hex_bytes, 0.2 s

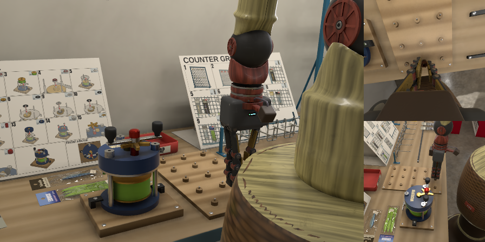R 131 330 716, 0 100 1, 93 0 37, 16. Camera 385, 1 28 96, 100 -2 0

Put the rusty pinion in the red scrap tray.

9657976F8800800800EE4
